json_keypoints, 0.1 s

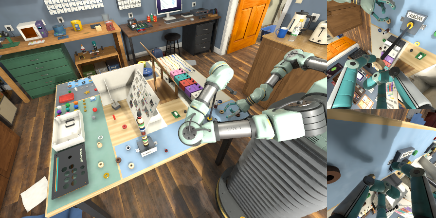R 429 56 43, 29 62 -73, 31 67 68, 50, tips 0 29 102, 31 17 147, -31 18 147. L 447 210 330, 47 -46 -75, -54 53 -66, 36, tips 0 -29 103, 21 -11 148, -22 -11 148. Base. Camera -76 753 857, 66 -27 -70, -42 -90 -5
{"right": {"points": [394.7, -18.0, 130.6, 418.6, 32.5, 18.7, 440.1, 79.3, 66.5], "thumb": [0.0, 28.8, 101.9], "index": [30.5, 17.4, 147.3], "middle": [-30.6, 17.9, 147.0]}, "left": {"points": [390.3, 265.2, 420.2, 431.7, 224.3, 311.6, 461.4, 194.9, 348.3], "thumb": [0.0, -28.7, 102.5], "index": [21.2, -10.7, 147.8], "middle": [-22.4, -11.2, 148.1]}, "base": [0.0, 0.0, 0.000]}

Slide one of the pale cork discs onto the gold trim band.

{"right": {"points": [394.6, -18.0, 130.6, 418.4, 32.6, 18.8, 440.0, 79.4, 66.6], "thumb": [0.0, 28.7, 101.9], "index": [30.7, 17.4, 147.2], "middle": [-31.0, 18.1, 146.4]}, "left": {"points": [391.4, 261.9, 410.8, 436.7, 217.0, 307.1, 458.5, 195.5, 333.9], "thumb": [0.0, -28.6, 102.6], "index": [15.1, -9.0, 146.0], "middle": [-15.8, -9.0, 146.9]}, "base": [-0.1, 0.0, 0.000]}
